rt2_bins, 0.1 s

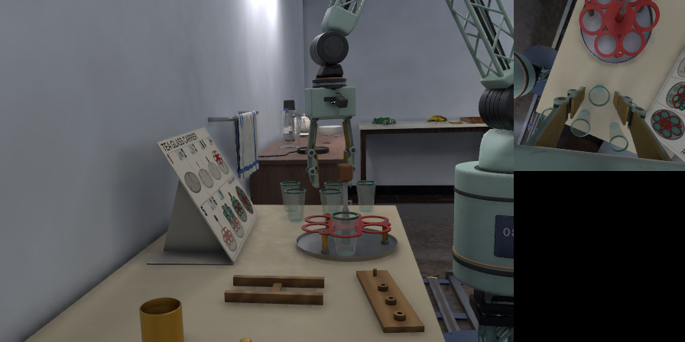R 224 -496 125, 0 0 -100, 34 -94 0, 75. Camera 1535 -396 358, -96 -22 -16, -22 97 -4

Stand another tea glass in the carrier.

0 128 128 125 128 128 128 147
